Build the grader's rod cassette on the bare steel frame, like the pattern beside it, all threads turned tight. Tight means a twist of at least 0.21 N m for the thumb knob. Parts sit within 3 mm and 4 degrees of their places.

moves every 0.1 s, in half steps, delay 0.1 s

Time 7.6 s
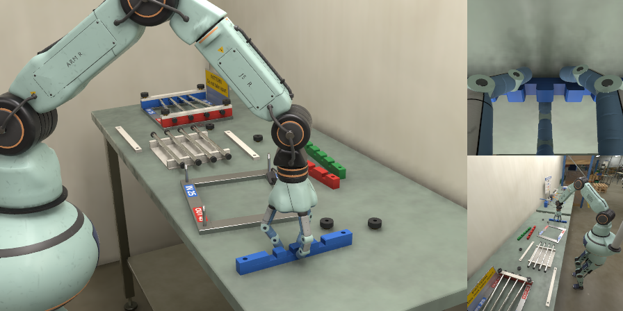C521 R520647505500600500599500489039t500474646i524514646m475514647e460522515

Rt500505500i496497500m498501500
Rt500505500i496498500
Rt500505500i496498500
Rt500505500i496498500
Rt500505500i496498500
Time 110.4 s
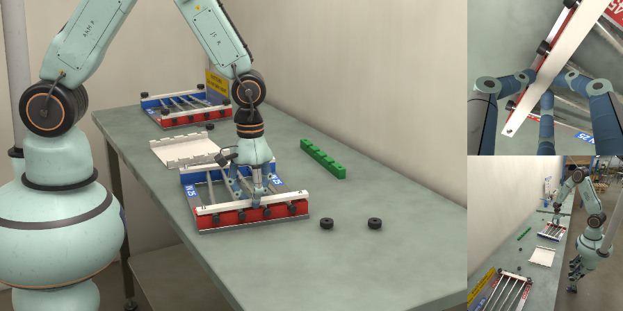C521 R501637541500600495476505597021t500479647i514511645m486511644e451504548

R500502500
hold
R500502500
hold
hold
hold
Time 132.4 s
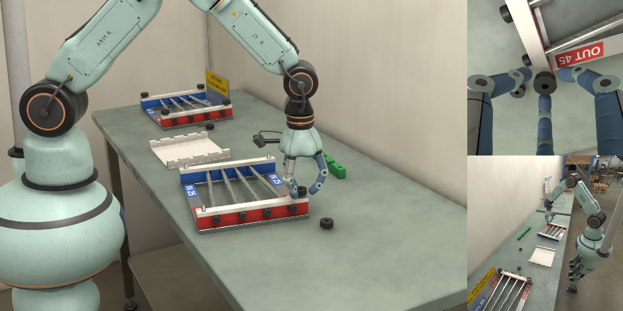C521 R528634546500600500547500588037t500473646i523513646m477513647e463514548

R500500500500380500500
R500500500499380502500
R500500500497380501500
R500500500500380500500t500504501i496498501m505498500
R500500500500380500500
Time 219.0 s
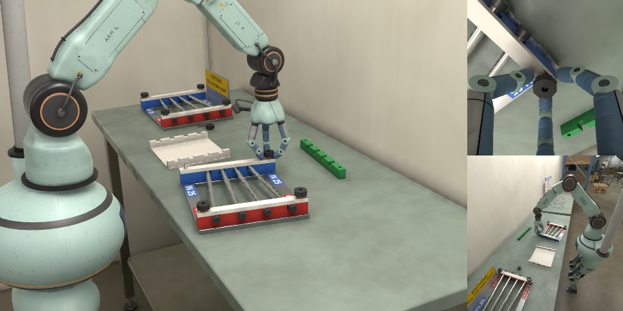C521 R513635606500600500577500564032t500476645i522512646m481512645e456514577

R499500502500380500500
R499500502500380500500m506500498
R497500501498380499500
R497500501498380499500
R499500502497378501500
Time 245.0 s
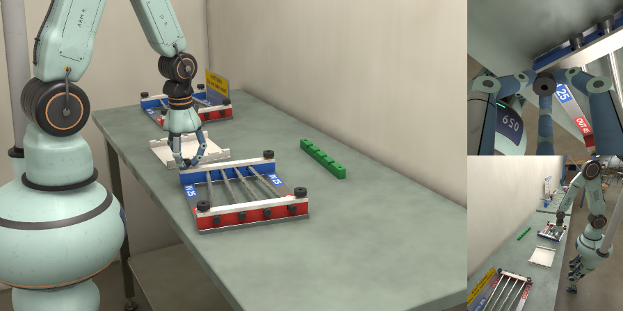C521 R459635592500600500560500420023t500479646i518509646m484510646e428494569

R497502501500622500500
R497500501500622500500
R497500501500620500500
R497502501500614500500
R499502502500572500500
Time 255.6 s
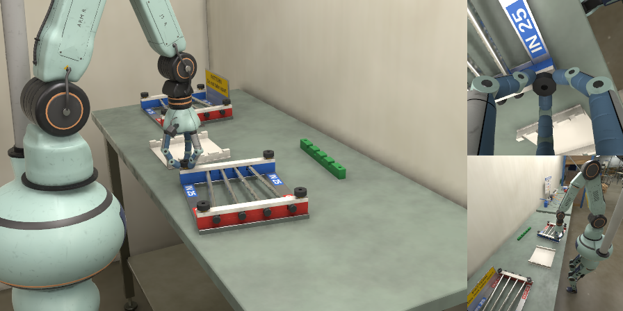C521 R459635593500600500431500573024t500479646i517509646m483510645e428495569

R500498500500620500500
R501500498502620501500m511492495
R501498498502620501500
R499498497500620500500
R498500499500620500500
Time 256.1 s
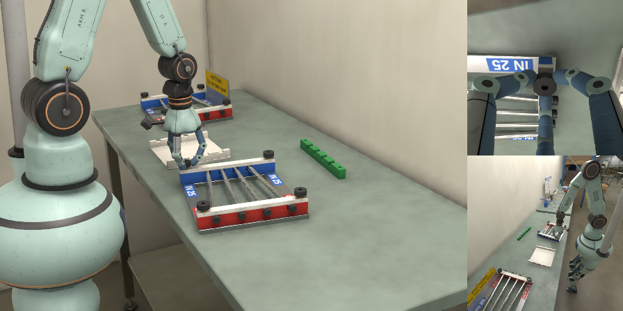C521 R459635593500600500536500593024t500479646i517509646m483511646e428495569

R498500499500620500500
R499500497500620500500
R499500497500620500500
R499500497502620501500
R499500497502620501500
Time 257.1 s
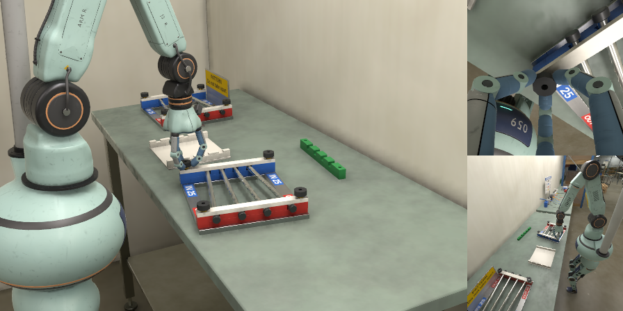C521 R459635593500600500551500414024t500479646i517509646m483510646e429495569

R498500499500620500500
R497500501500618500500
R497500501500612500500
R498500499500570500500
R497500501500526500500
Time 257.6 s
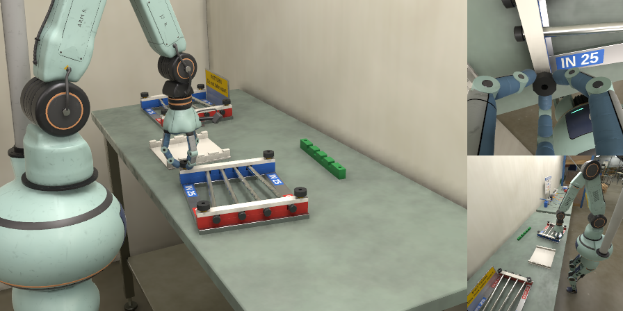C521 R459635592500600500446500416024t500479646i517509646m483510646e428495569

hold
hold
R499500502500500500500t500506497i490496495m508494496
R499500502500494500500t500502499i496499499m503498499
R499500502500452500500t500499500i501501500m499500500
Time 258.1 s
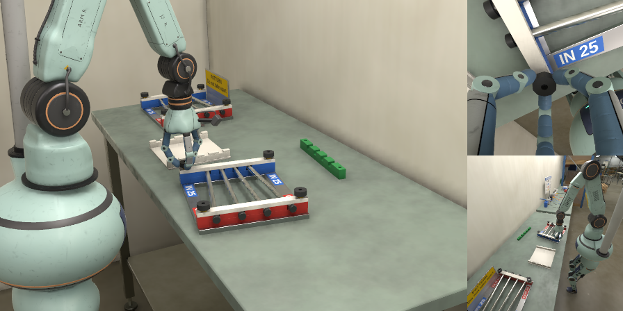C521 R459635592500600500437500423024t500479646i517509646m483510646e428495569

R499500502500404500500t500497500i503502500m497502500
R500500500500382500500t500496500i503501500m497502500
R500500500500380500500t500498500
R500500500500380500500i502500500
R500500500500380500500i502501500m499501500
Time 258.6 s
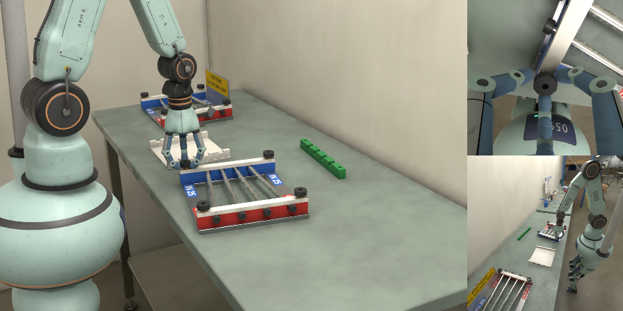C521 R459635593500600500522500403032t500475646i520512646m479511646e428495569

R500500500498380499500t500499500i503501500m498501500
R500500500498380499500i502501500m498501500
R500500500500380500500
R500500500500380500500m499501500
R500500500500380500500
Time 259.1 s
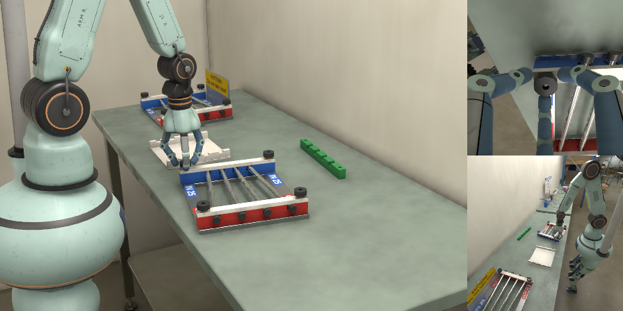C521 R459635593500600500597500478036t500474646i523513646m477512646e428495569

R500500500497378501500
R500500500498380499500
R500500500500380500500
R500500500500380500500
R500500500500380500500
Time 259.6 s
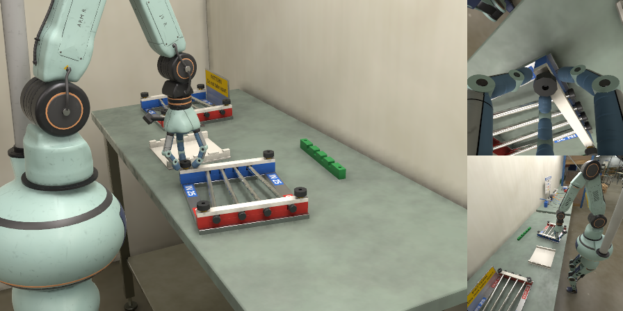C521 R459635593500600500562500578036t500474646i523513646m477513646e428495569

R500500500498380499500
R500500500498380499500
R500500500500380500500
R500500500500380500500
R500500500498380499500
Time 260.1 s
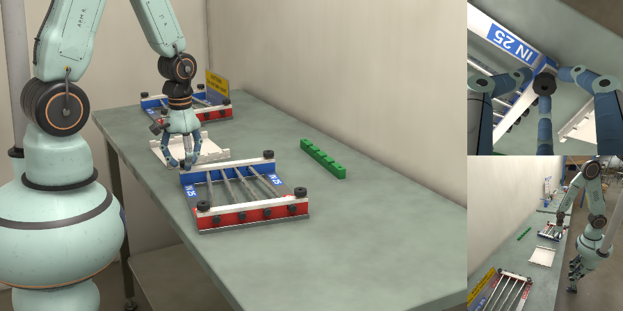C521 R459635593500600500456500590036t500474646i523513646m477513646e428495569

R500500500498380499500
R500500500500380500500
R500500500500380500500t500504500i496498500m503498500
R500500500500380500500
R500500500500388500500i496498500
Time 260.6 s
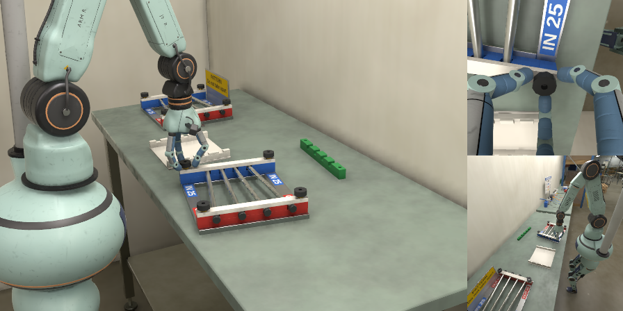C521 R459635593500600500400500499033t500476646i521512647m478512646e428495569

R500500500500430500500i497498500m503498500
R500500500500480500500i498499499m501500500
R500500500500544500500t500505499i494497498m506497498
R500500500500594500500t500509497i489494495m510495496
R500500500500616500500t500508497i490495495m509495496
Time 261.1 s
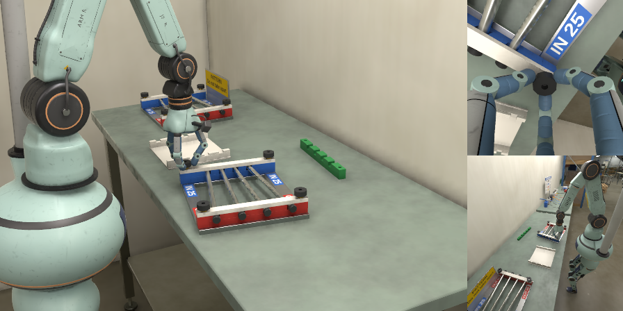C521 R459635593500600500402500481026t500479646i518510646m482511646e429495569

R498500499500620500500t500508497i489494495m509495496
R498500499500620500500t500509496i488494494m510494495
R498500499500622500500
R498500499500622500500m511494495
R498500499500620500500
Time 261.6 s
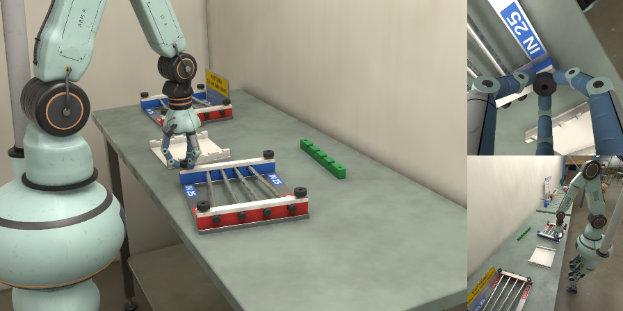C521 R459635593500600500440500580024t500479646i516510646m482510645e429495569

R498500499502618501500i489493494
R498500499502620501500
R498500499500620500500
R498500499500620500500
R498500499502622501500
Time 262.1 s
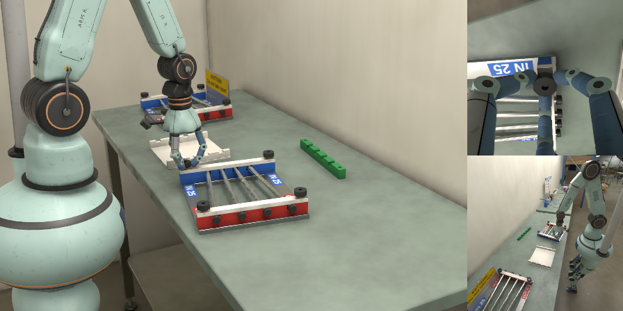C521 R459635593500600500546500589024t500480646i516510646m482510646e429495569

R498500499502620501500
R498500499501622503500
R498500499499622502500
R500500500500622500500
R500500500500620500500
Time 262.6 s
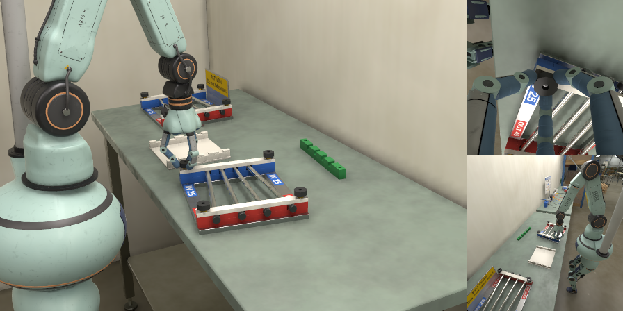C521 R459635593500600500600500497024t500480645i517510646m483511645e429495569

R498498499500620500500
R500500500500620500500
R500500500501620498500
R500498500501620498500
R500500500502620501500
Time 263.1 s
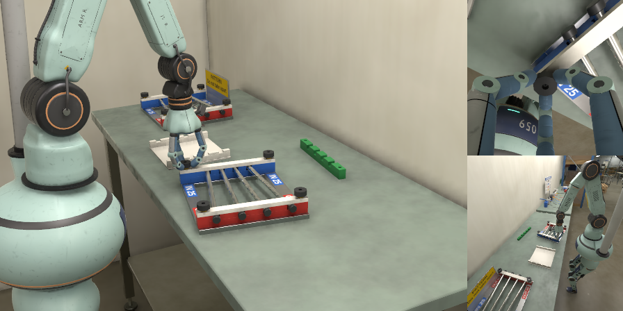C521 R459635593500600500541500409024t500480646i518509646m484510645e429495569

R500500500502620501500
R500500500500620500500
R500500500500612500500
R500500500500570500500
R500500500500526500500i487494494
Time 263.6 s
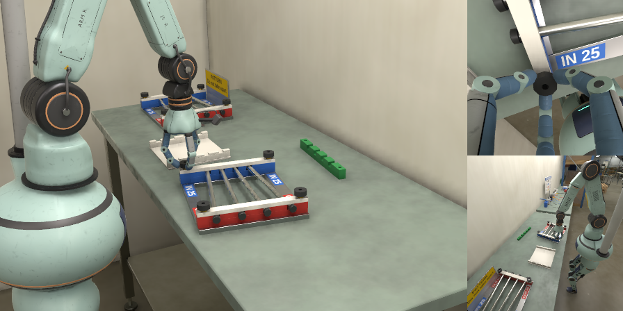C521 R459635593500600500441500419024t500480646i517509646m483510645e429495569

Rt500507497i489495495m507495496
Rt500505498i491497496m505496497
Rt500504499i493497498m504497498
R498498499500502500500t500502499i498499499m502499499
R498498499500494500500t500499500i501500500m500501500
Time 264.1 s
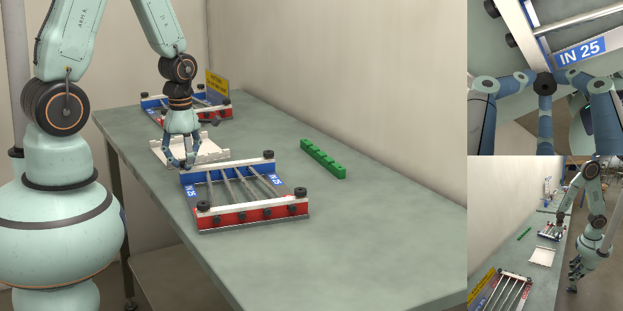C521 R459635593500600500437500423025t500479646i517510646m483510645e429495569

R500500500500452500500t500497500i503501500m498502500
R500500500500406500500t500497500i503502500m497502500
R500500500500386500500
R500500500500382500500
R500500500500380500500i501501500m499501500
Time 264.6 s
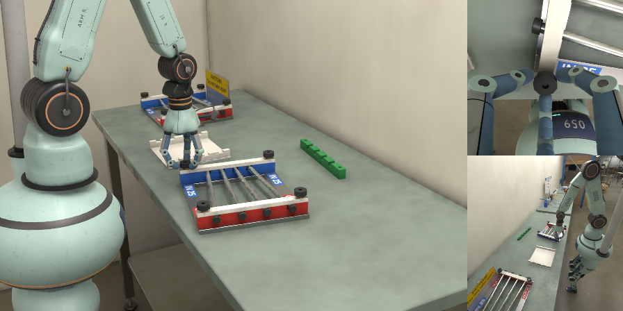C521 R459635593500600500499500400032t500475646i521512646m480512646e429495569

R500500500500380500500t500499500i501501500m498501501
R500500500500380500500i501501500
R500500500500380500500t500498500i501501500
R500500500500382500500m499500500
R500500500500382500500m499500500
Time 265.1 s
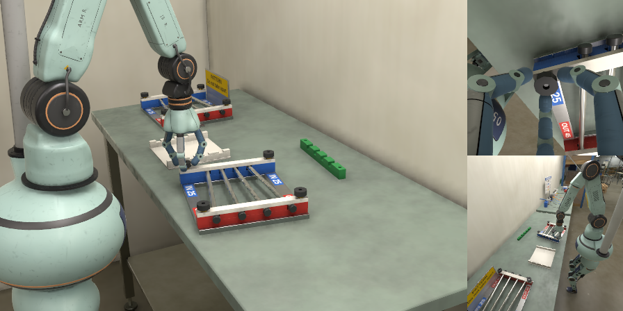C521 R459635593500600500590500456036t500474646i522513646m478513646e429495569

R500500500500382500500
R500500500500382500500
R500500500500380500500
R500500500500380500500
R500500500498382499500
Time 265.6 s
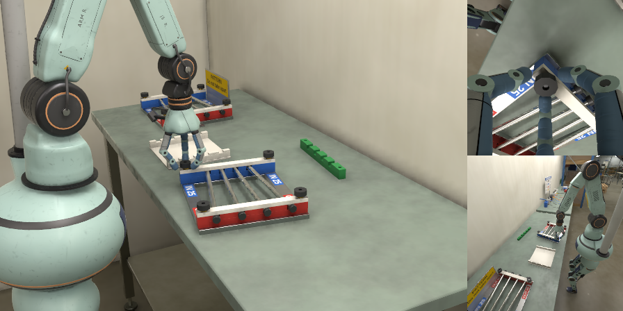C521 R459635593500600500579500562037t500473646i523513646m477513646e429495569

R500500500498382499500
R500500500500380500500
R500500500500380500500
R500500500500380500500
R500500500500380500500
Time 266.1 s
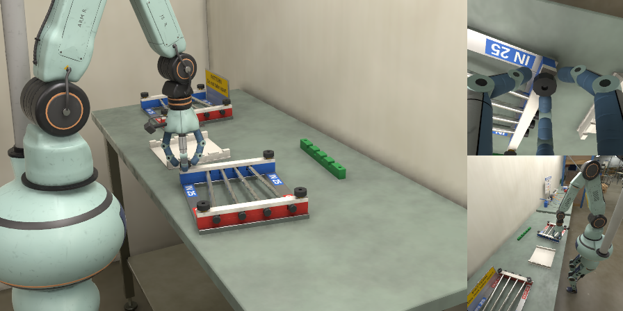C521 R459635593500600500480500598037t500473646i523513646m477513646e429495569

R502500501500382500500
R500500500500382500500
R500500500498380499500
R500500500499380497500t500504500i496498500m504498500
R500500500500380500500
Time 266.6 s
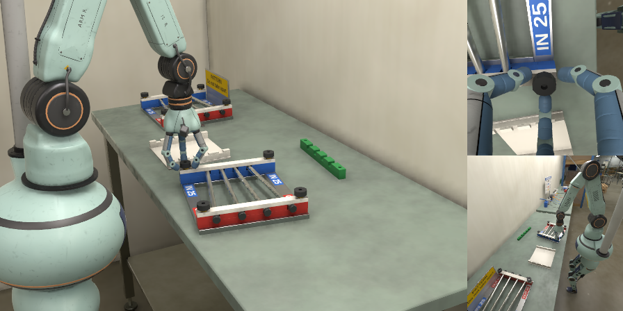C521 R459635593500600500403500525037t500473646i523513646m477513646e429495569

R500500500500388500500t500504500m504498500
R501500498500430500500t500504500i496498500m504498500
R500500500500482500500t500504500
R500500500500542500500t500503499i495497498m505497498
R500500500500590500500t500508496i489493494m512493494
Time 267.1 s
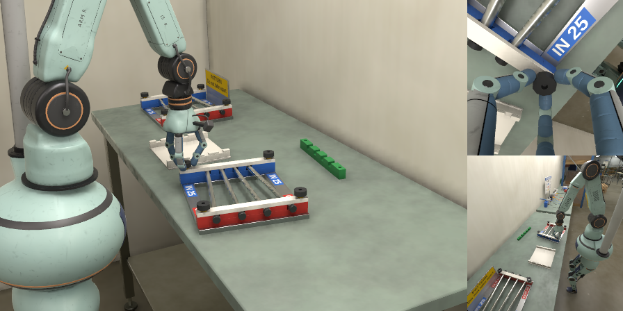C521 R459635593500600500406500467026t500479647i518511647m482511647e429495569

R500500500500612500500t500514493i482490489m518488489
R500500500500614500500
R500500500500616500500i484491491m516489490
R501500498502616501500
R501498498502616501500
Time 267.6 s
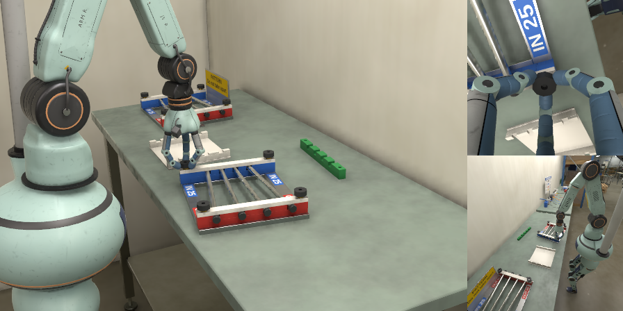C521 R459635593500600500423500564023t500480645i516510645m484510646e429495569

R499498497500614500500
R499500497500616500500
R499500497500616500500
R499498497500614500500
R498498499501616503500
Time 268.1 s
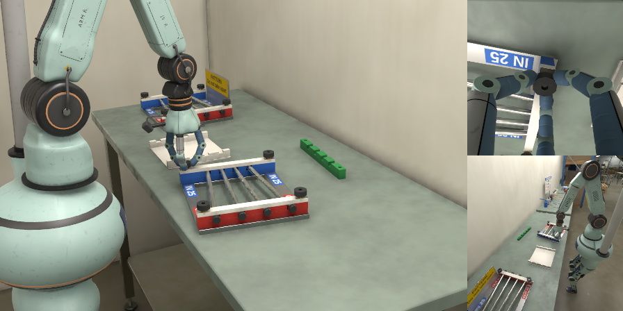C521 R459635593501600500519500598023t500480645i516510645m484511646e429495569

R498500499502616501500m515487490
R499500497500614500500
R498498499500614500500
R498498499502616501500
R496500499502616501500
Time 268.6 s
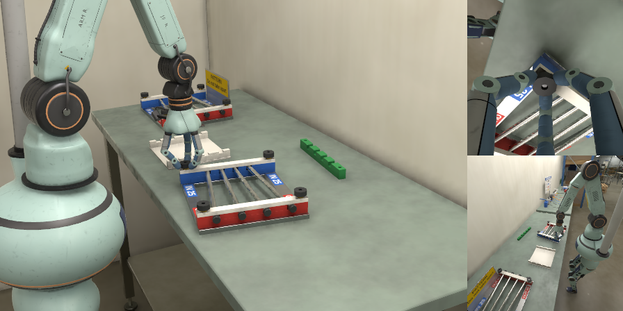C521 R459635593500600500595500530023t500480645i516510645m484510646e429495569

R496500499500614500500
R498498499500616500500
R498498499500614500500
R497500501502606501500i483492491m513485490
R499500502502600501500i481494491m512484491
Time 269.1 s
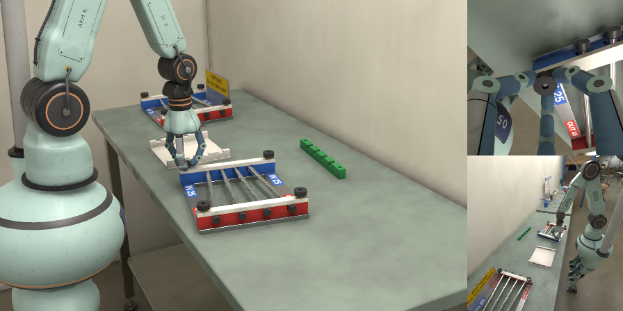C521 R459636592500600500573500431023t500480645i519507645m486513645e429495569

R499498502500596500500i480496491m510482492
R501498503500588500500i478498490
R504500501500556500500i476500490m509485493
R500500500500522500500i476502490m510482491
Ri477505491m509480491
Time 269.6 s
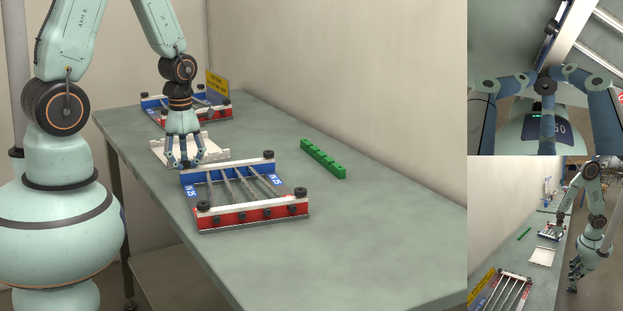C521 R459635593500600500513500401022t500481645i519502645m487513645e429495569

hold
R501500498500506500500i474506490m510478490
R501500498500530500500t501513494i473506489m511476489
R498500499500552500500i473507489m511476488
R498500499500542500500t501513493m510475488
hold
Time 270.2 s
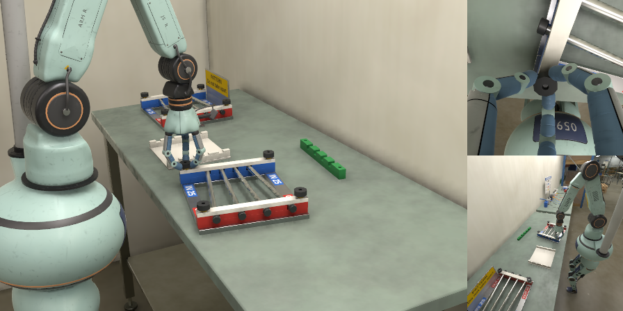C521 R459636593500600500494500400022t500481645i519502645m487513645e429495569

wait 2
Rt501507497i487500495m506487495
Rt500500501i499500500m501500500
Rt500498500i502502500m498501500
Rt500496500i503504500m495501500
hold
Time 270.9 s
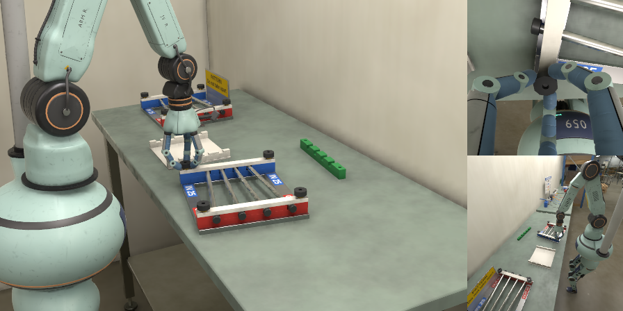C521 R459635593500600500487500401025t500479646i522501645m487515645e429495569

Rm497501500
Rt500500499
hold
R500484500t500500501i501503501m497500501
R500458500t500498501i500506501m496499501
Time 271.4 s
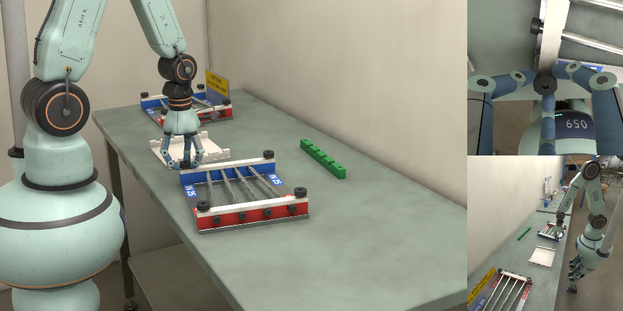C521 R459635593500600500486500401031t500477644i524505645m483516645e429495569

R500430500t500497501i500506501m496499501
R501410498t500497501i500505501m497499501
R501410498i500503501m497499501
R500424500i500503501
R500450500
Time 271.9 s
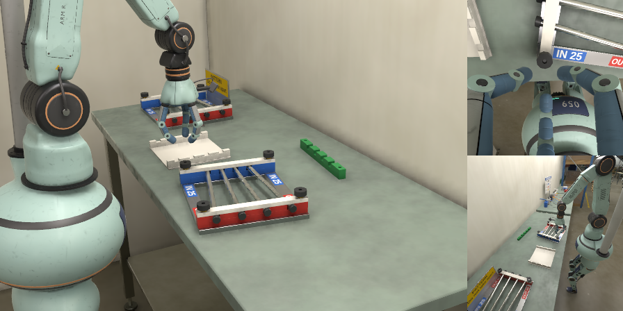C521 R459615592500600500486500401037t500474646i523512647m478514647e414489558

R502478501i500501500
hold
hold
hold
hold
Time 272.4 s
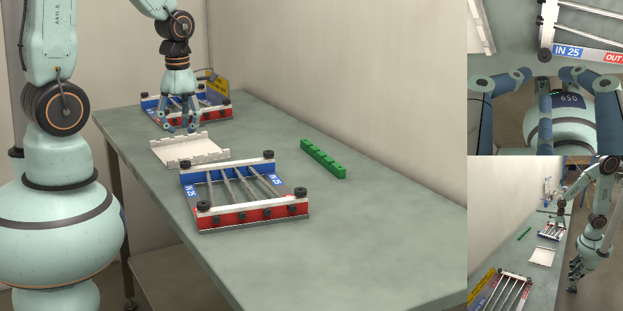C521 R459610593500600500486500401038t500473646i523513647m477514647e409488555

hold
hold
hold
hold
hold
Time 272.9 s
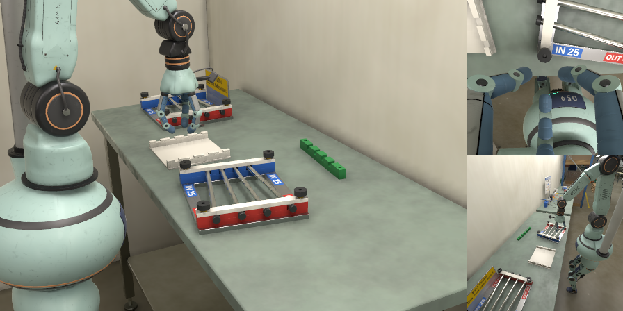C521 R459610593500600500486500401038t500473646i523513647m477514647e409488555

hold
hold
hold
hold
hold
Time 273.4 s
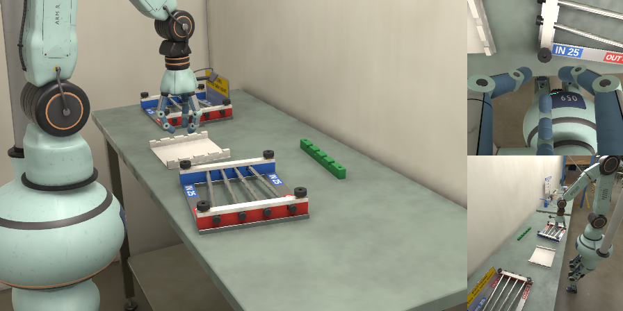C521 R459610593500600500486500401038t500473646i523513647m477514647e409488555

done
